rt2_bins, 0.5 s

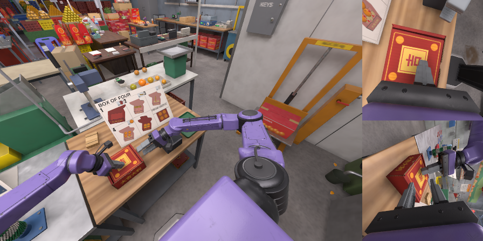R 482 -89 934, 15 92 -37, 6 37 93, 40. L 500 29 892, 5 -47 -88, -99 -11 1, 0. Base. Head -38 46. Camera 113 -49 1481, 54 -43 -72, -62 -79 0

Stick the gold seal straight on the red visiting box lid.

0 128 128 128 128 128 128 146 131 98 122 128 128 128 255 128 128 128 128 128
